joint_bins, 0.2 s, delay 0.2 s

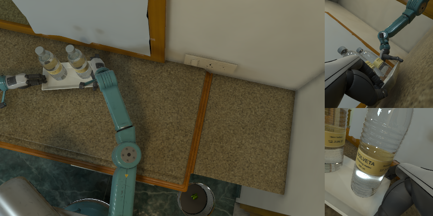R joints 115 -2 -70 34 81 -57 20, 796 49 792, -9 35 -93, 94 34 4, 96, tips 16 -22 117, 21 115 119, 3 112 122. L joints 91 59 -65 77 -21 47 87, 710 248 799, 43 -61 -67, -21 65 -73, 0, tips 14 -36 123, 18 -50 125, 4 -51 124. Torso joints 30. Camera 412 -348 1900, 26 6 -96, 23 -97 0

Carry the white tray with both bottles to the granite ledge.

128 128 128 128 128 128 128 255 128 128 128 128 128 128 128 128 128 128 128 128 128 128 128 128 0 128 128 128 128 128 128 128 128 128 128
